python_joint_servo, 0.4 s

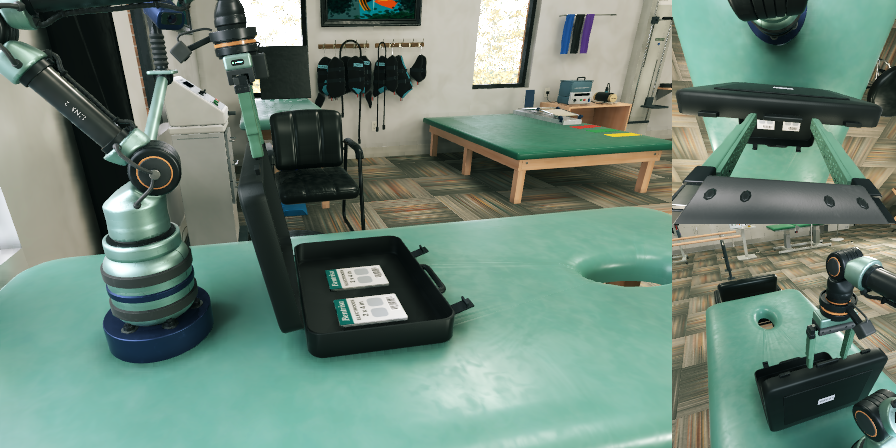R joints -10 -45 129 89 11, 197 36 318, 12 2 -99, 1 100 2, 80. Camera 211 -653 451, 15 91 -38, 98 -17 -2
arm.servo_j([-0.179, -0.790, 2.254, 1.556, 0.195])
arm.gripper.move(0.080)

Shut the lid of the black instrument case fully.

arm.servo_j([-0.180, -0.786, 2.266, 1.543, 0.198])
arm.gripper.move(0.052)
